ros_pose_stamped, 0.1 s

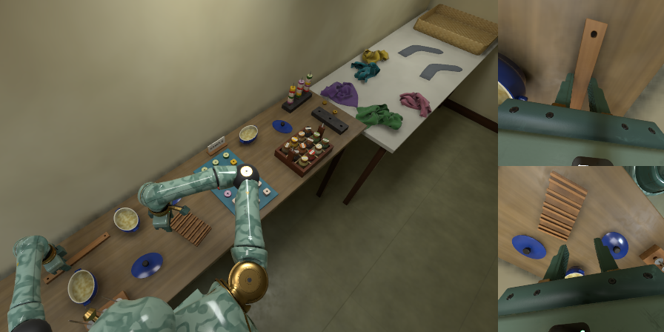R 434 -195 1045, 0 -1 -100, -78 63 -1, 44. L 646 193 878, 0 1 -100, 100 5 0, 25. Base. Camera -35 -131 1958, 41 -41 -82, -68 -73 2
right_pose: {position: {x: 0.4338, y: -0.1952, z: 1.0446}, orientation: {x: 0.430, y: -0.903, z: 0.003, w: 0.000}}
right_gripper: {position: 0.0438}
left_pose: {position: {x: 0.6458, y: 0.1934, z: 0.8779}, orientation: {x: -0.687, y: -0.726, z: -0.003, w: 0.003}}
left_gripper: {position: 0.0250}
base: {forward: 0.0000, left: 0.0000, turn_left: 0.000}

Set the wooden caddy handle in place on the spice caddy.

right_pose: {position: {x: 0.4348, y: -0.2033, z: 1.0451}, orientation: {x: 0.442, y: -0.897, z: 0.003, w: 0.000}}
left_pose: {position: {x: 0.6463, y: 0.1934, z: 0.8872}, orientation: {x: -0.687, y: -0.726, z: -0.004, w: 0.002}}
left_gripper: {position: 0.0000}
